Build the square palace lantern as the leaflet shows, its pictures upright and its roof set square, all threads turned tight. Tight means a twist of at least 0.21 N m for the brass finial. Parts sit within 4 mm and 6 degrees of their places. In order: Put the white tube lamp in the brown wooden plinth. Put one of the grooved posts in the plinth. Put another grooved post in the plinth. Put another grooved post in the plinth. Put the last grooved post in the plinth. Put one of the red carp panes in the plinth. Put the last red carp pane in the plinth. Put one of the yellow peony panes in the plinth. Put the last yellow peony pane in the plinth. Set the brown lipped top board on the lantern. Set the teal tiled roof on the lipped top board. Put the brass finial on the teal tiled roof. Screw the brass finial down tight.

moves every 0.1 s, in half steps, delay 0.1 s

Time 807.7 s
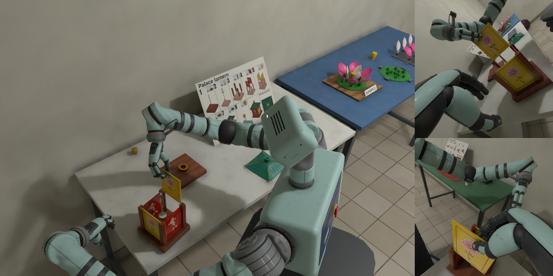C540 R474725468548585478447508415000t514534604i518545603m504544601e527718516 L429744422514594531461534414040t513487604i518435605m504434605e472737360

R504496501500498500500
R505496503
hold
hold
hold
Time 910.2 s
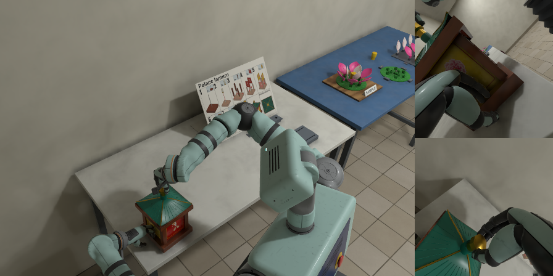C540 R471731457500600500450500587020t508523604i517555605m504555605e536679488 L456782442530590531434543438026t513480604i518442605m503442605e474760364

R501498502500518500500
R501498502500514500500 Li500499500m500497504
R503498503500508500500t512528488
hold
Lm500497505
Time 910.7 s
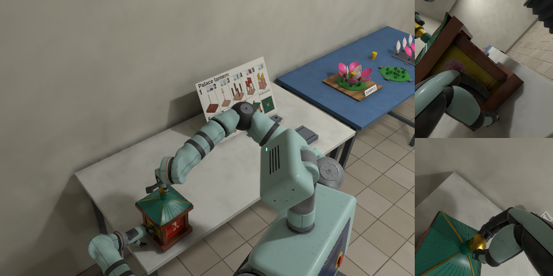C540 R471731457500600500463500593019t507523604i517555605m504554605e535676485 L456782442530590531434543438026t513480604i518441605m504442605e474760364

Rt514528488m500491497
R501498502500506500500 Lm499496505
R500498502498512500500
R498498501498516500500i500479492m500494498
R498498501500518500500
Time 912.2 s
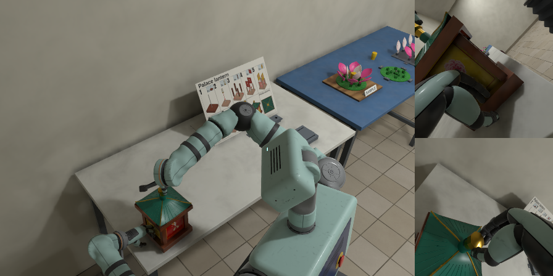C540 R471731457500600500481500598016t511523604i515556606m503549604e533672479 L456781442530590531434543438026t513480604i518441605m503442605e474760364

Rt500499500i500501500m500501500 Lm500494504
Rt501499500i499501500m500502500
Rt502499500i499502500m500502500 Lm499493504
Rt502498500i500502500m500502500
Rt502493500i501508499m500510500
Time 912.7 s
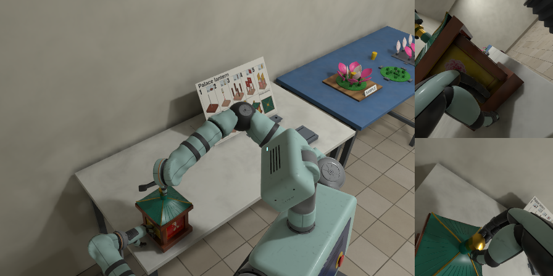C540 R471731457500600500481500598023t510520604i515559606m503553605e533672479 L456782442530590531434543438026t513480604i518441605m504441605e474760364

Rt502493500i502507499m501512500
Rt501496500i502503500m501511500
R501500504t501499500m500504500
Rm500499500
Ri501499500
hold
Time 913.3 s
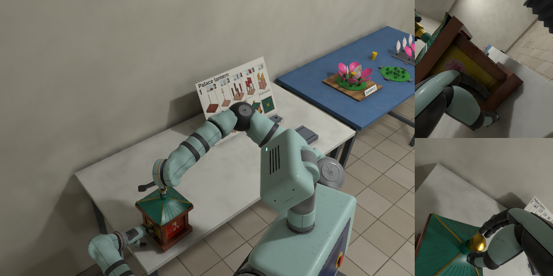C540 R471731457500600500481500598037t512514604i517564606m503565605e533672479 L456782442530590531434543438027t513480604i518441605m503441605e474760364

Lm499494505
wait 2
R501500504498498500500
R501500504498492500500
R501500502500484500500
R501498502500470500500
R501498502500452500500 Lm500494505
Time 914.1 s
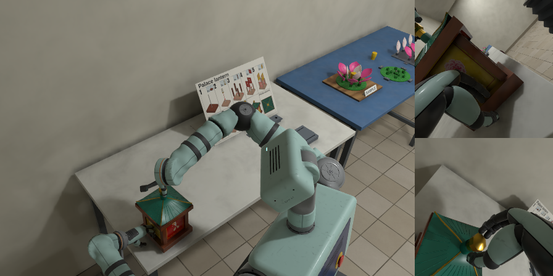C540 R471731457500600499477501597036t512514604i518563606m503564605e534673481 L456781442530590531434543438027t513480604i518441605m503441605e474760364

R501500504500440500500
R501500504500438500500
R501500504500452500500
R499500504498478500500
R500500502
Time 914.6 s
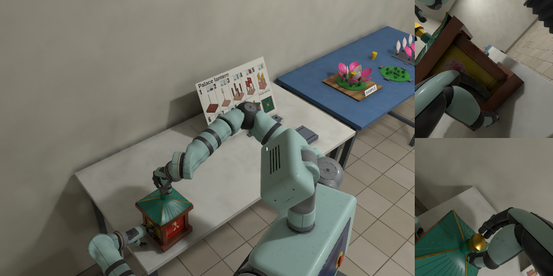C540 R471731457501600501434500575036t512514604i518563606m503564605e539682493 L456781442530590531434543438026t513480604i518441605m504442605e474760364

R500500502500500500500
Lm499493504
hold
Rt500505501i500494500m500495501
R501498502t500511501i500488500m500490501
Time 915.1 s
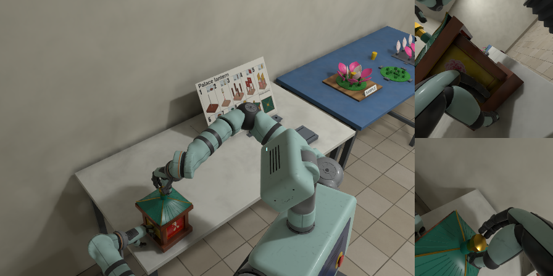C540 R471731457501600500430500572036t513515604i518563606m503563605e540683494 L456782442530590531434543438027t513480604i518441605m503441605e474760364

Rt500512500i500488500m500488500 Lm499493505
Rt500506500i500496500m500494500
Rt501507498i499493498m500498499
Rt502521492i499484494m500494496
R501500502500504502500t504533485i499476490m500489495
R503500503500512502500t504536482i499474488m501487494
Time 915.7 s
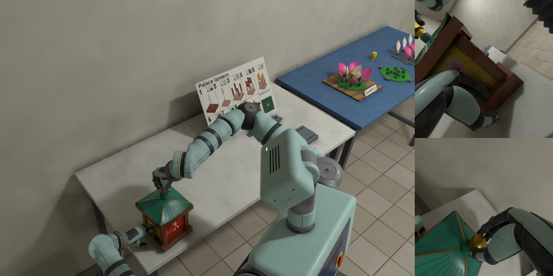C540 R471731457500600500431500572020t513522605i518556606m503555605e540683494 L456781442530590531434543438027t513480604i518441605m503441605e474760364

R501498502500518500500i497474488 Lm499493505
R499498504500520500500m501487495
R503498505498522500500t507535483
R505498505498524500500
R503498505500522500500
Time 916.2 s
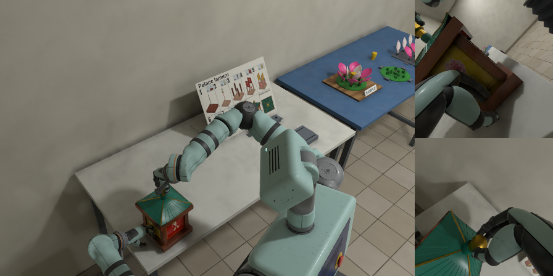C540 R470731457500600500444500583019t509524604i518555606m503556605e538679490 L456782442530590531434543438027t513480604i518441605m503440605e474760364

R505498505500520500500 Lm499495504
R505498505500520500500t511534484i499475489
R505498505500520500500
R505498505500516500500t513533485i499476490e493498488
hold
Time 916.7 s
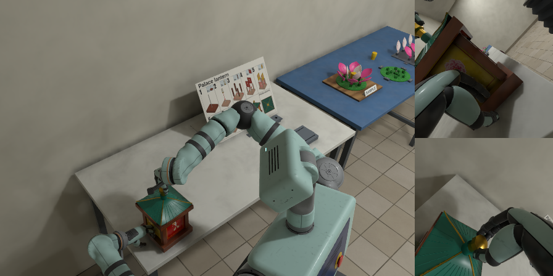C540 R470731457499600501460499592019t507524604i518555605m503556605e536675485 L456782442530590531434543438027t513480604i518441605m503440605e474760364

Rt513532486i499477491m501487495 Lm499496504
hold
Rt513532486
Rm500489495
R501498502499504498500t511531486
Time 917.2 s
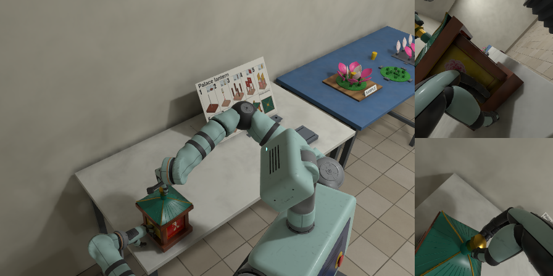C540 R471731457499600501461499592020t510523604i514556606m504555605e535675485 L456781442530590531434543438027t513480604i518441605m503441605e474760364

R501500502499510498500
R501500502500512500500
R501498502500512500500
R501498502498510500500
Rt512532485i502476490m501490496
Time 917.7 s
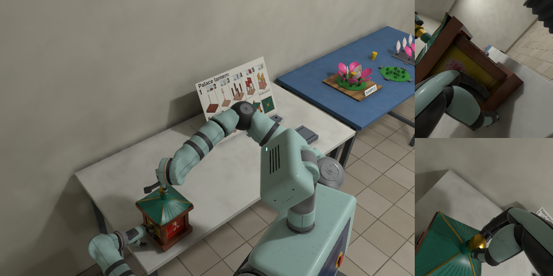C540 R471731457500600500468500595020t509523604i514556606m503554605e534674483 L456782442530590531434543438027t513480604i518441605m503441605e474760364

R501498502500504500500
hold
Rm500493497
Rt505517495i500487496m500496499
R498500501t499500500i499500500m500501500 Lm500495504
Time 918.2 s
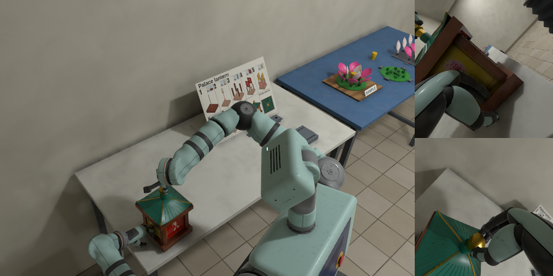C540 R471731457500600500470500595019t511523604i517556606m503553604e534673482 L456781442530590531434543438027t513480604i518441605m503441605e474760364

Rt500499500i499501500
Rt501498500i499501500m500501500
Rt502498500i500502500m500502500
Rt501498500i500502500m500502500
Rt502492500i500507499m501509500
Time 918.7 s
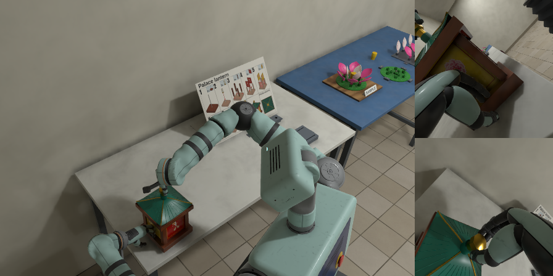C540 R471731457500600500470500596024t510520604i516559606m503556605e534673482 L456782442530590531434543438027t513480604i518441605m504441605e474760364

Rt502494500i501505499m501510500
Rt502496500i501503499
Rt501500500i501500500m500501500 Lm500497504
hold
hold
R501480502t500494500i500506500m500505500 L502502499t500507500i500494500m499489504
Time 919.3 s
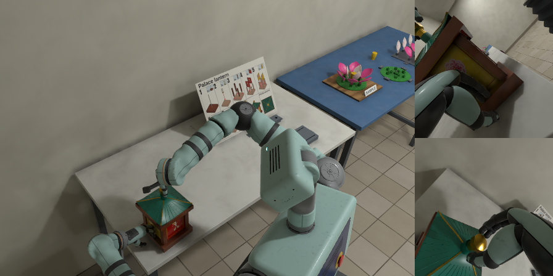C540 R471731457500600500470500595036t513515604i517564605m504564605e534673482 L456782442530590531434543438027t513480604i518441605m504441605e474760364

R503460505t500488500i500512500m500511500 L496480493t500512500i500488500m499481503
R512442509500494500500t500484500i500516500m500516500 L491458488t500517500i500484500m500476500
R527432515500486500500t500482499i500517499m500518500 L485438478t500518500i500482500m500474497
R556448534500470500500t500485498m500516500e558494567 L472434463493500504500t500519499i500485500m501470493
R580474552500456500500i500509499m500510500e580524599 L456436451488500509500t500515499i500489500m500485496
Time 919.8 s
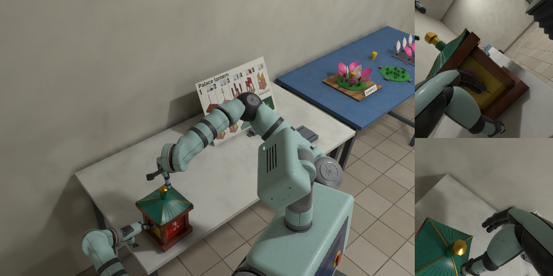C540 R473720460500600500465500594068t513499605i517580606m503580605e539666484 L453774440529591528434541437063t513496604i518424605m503417608e470757361

R587490566500450500500t500495499e597542605 L448444449485502513500i500492499m500500499
R587496568500450498500e610554600 L448454449485502513500m500508502
R586496563499450498500 L460466460488500509500m500507501
R583496558500452498500 L474478471492500506500
R568496545500462498500 L489488485495500505500
